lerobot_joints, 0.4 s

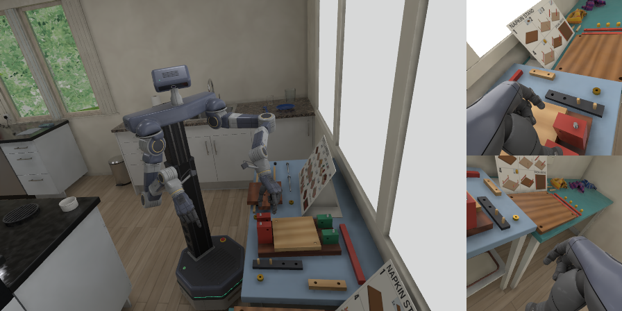R joints 83 17 -77 127 14 -86 31, 434 -241 157, 16 22 -96, 93 -35 7, 43, tips 15 7 125, 16 86 126, 6 43 74, -10 40 66, -21 39 60. L joints 20 86 -97 72 63 -45 69, 640 -7 183, 1 -35 -94, -100 3 -3, 43, tips 15 -7 125, 15 -87 126, 6 -43 74, -10 -40 66, -22 -39 60. Torso joints 659. Base. Camera 1286 -651 887, -71 55 -43, 66 74 -13
{"right_j1.pos": 83.4, "right_j2.pos": 17.0, "right_j3.pos": -77.5, "right_j4.pos": 127.5, "right_j5.pos": 14.0, "right_j6.pos": -86.2, "right_j7.pos": 30.5, "right_grip.pos": 45, "right_thumb_x.pos": 15.3, "right_thumb_y.pos": 6.8, "right_thumb_z.pos": 124.7, "right_index_x.pos": 15.6, "right_index_y.pos": 86.2, "right_index_z.pos": 125.7, "right_middle_x.pos": 5.8, "right_middle_y.pos": 43.4, "right_middle_z.pos": 74.2, "right_ring_x.pos": -9.8, "right_ring_y.pos": 40.2, "right_ring_z.pos": 66.5, "right_little_x.pos": -21.3, "right_little_y.pos": 38.8, "right_little_z.pos": 59.6, "left_j1.pos": 19.8, "left_j2.pos": 85.9, "left_j3.pos": -96.8, "left_j4.pos": 71.8, "left_j5.pos": 62.7, "left_j6.pos": -45.5, "left_j7.pos": 69.1, "left_grip.pos": 45, "left_thumb_x.pos": 15.1, "left_thumb_y.pos": -7.1, "left_thumb_z.pos": 124.5, "left_index_x.pos": 15.0, "left_index_y.pos": -86.7, "left_index_z.pos": 125.6, "left_middle_x.pos": 6.4, "left_middle_y.pos": -43.4, "left_middle_z.pos": 74.3, "left_ring_x.pos": -10.2, "left_ring_y.pos": -39.8, "left_ring_z.pos": 66.0, "left_little_x.pos": -21.6, "left_little_y.pos": -38.7, "left_little_z.pos": 59.6, "t1.pos": 659.1, "forward.pos": 0.0, "left.pos": 0.0, "turn_left.pos": 0.0}

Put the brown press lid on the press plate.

{"right_j1.pos": 83.2, "right_j2.pos": 16.6, "right_j3.pos": -78.1, "right_j4.pos": 128.3, "right_j5.pos": 13.0, "right_j6.pos": -86.7, "right_j7.pos": 30.9, "right_grip.pos": 45, "right_thumb_x.pos": 15.4, "right_thumb_y.pos": 6.6, "right_thumb_z.pos": 124.7, "right_index_x.pos": 15.6, "right_index_y.pos": 86.4, "right_index_z.pos": 125.7, "right_middle_x.pos": 5.8, "right_middle_y.pos": 43.5, "right_middle_z.pos": 74.2, "right_ring_x.pos": -9.9, "right_ring_y.pos": 40.2, "right_ring_z.pos": 66.6, "right_little_x.pos": -21.0, "right_little_y.pos": 38.8, "right_little_z.pos": 59.6, "left_j1.pos": 20.9, "left_j2.pos": 86.0, "left_j3.pos": -96.7, "left_j4.pos": 73.0, "left_j5.pos": 62.5, "left_j6.pos": -45.4, "left_j7.pos": 69.3, "left_grip.pos": 45, "left_thumb_x.pos": 15.1, "left_thumb_y.pos": -7.2, "left_thumb_z.pos": 124.5, "left_index_x.pos": 15.0, "left_index_y.pos": -87.5, "left_index_z.pos": 125.6, "left_middle_x.pos": 6.4, "left_middle_y.pos": -43.4, "left_middle_z.pos": 74.8, "left_ring_x.pos": -10.3, "left_ring_y.pos": -39.9, "left_ring_z.pos": 66.2, "left_little_x.pos": -21.4, "left_little_y.pos": -38.6, "left_little_z.pos": 59.6, "t1.pos": 659.1, "forward.pos": -12.5, "left.pos": 23.2, "turn_left.pos": 0.0}
